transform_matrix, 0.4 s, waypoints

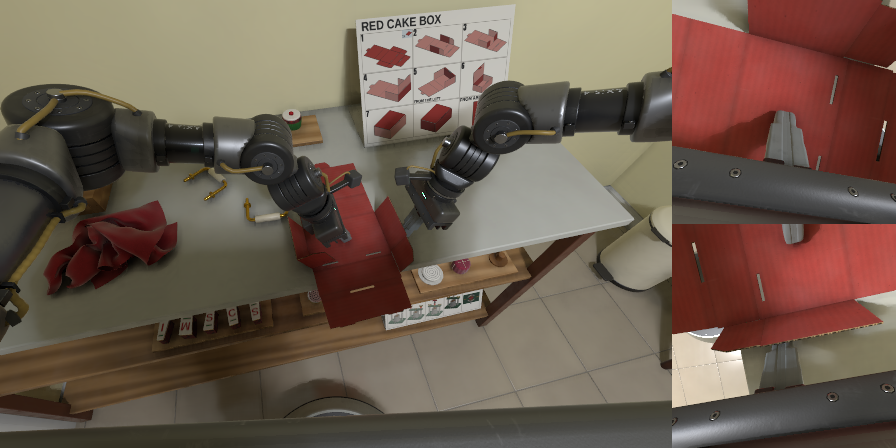R 497 -166 38, -8 35 -93, 97 22 0, 0. L 503 -37 17, 10 -42 -90, -98 -22 0, 0. Base. Camera 122 -2 588, 59 -2 -81, -4 -100 0
right matrix: -0.211 0.974 -0.078 0.497 0.911 0.225 0.347 -0.166 0.355 0.002 -0.935 0.038; gripper: 0.000
left matrix: 0.193 -0.977 0.096 0.503 -0.883 -0.215 -0.416 -0.037 0.427 -0.004 -0.904 0.017; gripper: 0.000
base: 0.000 0.000 0.000

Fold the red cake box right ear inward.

right matrix: -0.210 0.975 -0.080 0.435 0.910 0.224 0.348 -0.151 0.357 0.000 -0.934 0.032
left matrix: 0.193 -0.977 0.094 0.504 -0.886 -0.214 -0.411 -0.037 0.421 -0.004 -0.907 0.009
